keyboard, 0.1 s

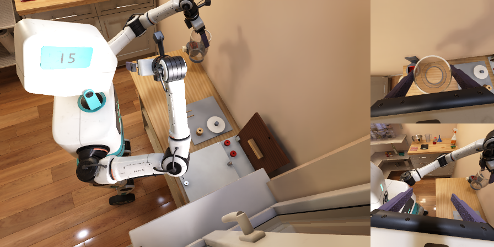R -80 617 548, -36 68 64, 93 17 33, 128. L 172 801 925, 41 89 19, 43 0 -90, 112. Base. Camera 2012, 9 89 44, 99 -10 0

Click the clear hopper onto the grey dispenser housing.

L> a2 r4 w29 q2 x8
